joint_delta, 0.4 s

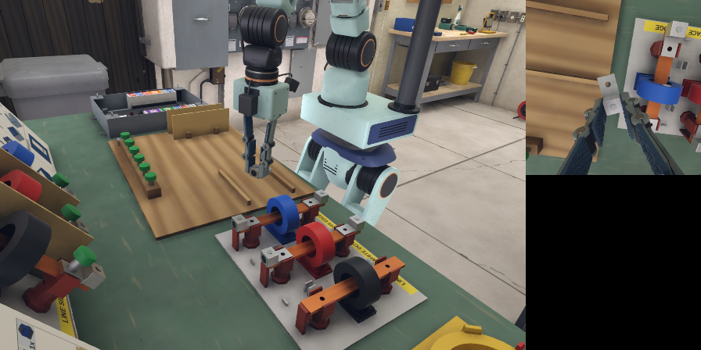R joints -14 23 9 114 -5 43 5, 433 159 134, 0 0 -100, -36 93 0, 24. Torso joints 412. Base. Camera 816 727 491, -50 -72 -48, -83 55 5

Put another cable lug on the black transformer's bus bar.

R388593493320502585676476 B500500500
